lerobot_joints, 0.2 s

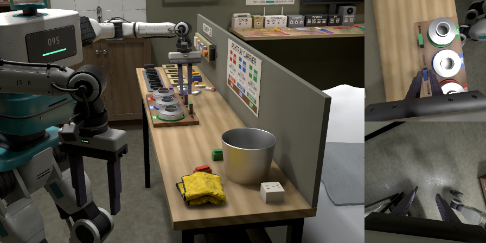R joints 104 47 -108 74 101 -85 -70, 549 -347 128, 0 0 -100, -100 -9 0, 70. L joints 116 109 -112 95 -89 89 -66, 295 587 74, 11 -14 -98, -81 -58 0, 23. Torso joints 315. Base. Camera 1042 -943 606, -42 83 -36, 90 45 0
{"right_j1.pos": 103.8, "right_j2.pos": 47.3, "right_j3.pos": -107.7, "right_j4.pos": 74.2, "right_j5.pos": 101.0, "right_j6.pos": -85.4, "right_j7.pos": -69.9, "right_grip.pos": 55, "left_j1.pos": 115.8, "left_j2.pos": 108.8, "left_j3.pos": -112.5, "left_j4.pos": 95.0, "left_j5.pos": -88.6, "left_j6.pos": 88.6, "left_j7.pos": -66.5, "left_grip.pos": 18, "t1.pos": 314.5, "forward.pos": 0.0, "left.pos": 0.0, "turn_left.pos": 0.0}

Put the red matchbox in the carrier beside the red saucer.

{"right_j1.pos": 103.8, "right_j2.pos": 47.2, "right_j3.pos": -107.7, "right_j4.pos": 74.1, "right_j5.pos": 101.0, "right_j6.pos": -85.4, "right_j7.pos": -70.0, "right_grip.pos": 55, "left_j1.pos": 115.5, "left_j2.pos": 105.2, "left_j3.pos": -110.2, "left_j4.pos": 97.0, "left_j5.pos": -87.7, "left_j6.pos": 90.5, "left_j7.pos": -61.2, "left_grip.pos": 24, "t1.pos": 314.5, "forward.pos": 0.0, "left.pos": 0.0, "turn_left.pos": 0.0}
